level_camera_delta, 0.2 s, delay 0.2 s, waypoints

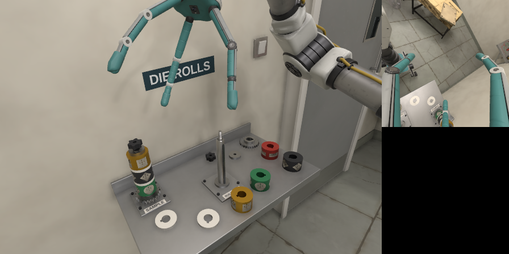R -41 115 331, -32 77 -55, -92 -13 36, 175, tips 0 -96 200, 83 48 200, -83 48 200. Base. Camera 1444, -5 48 88, 100 10 0

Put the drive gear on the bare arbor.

R548614651574480511500 B500501500
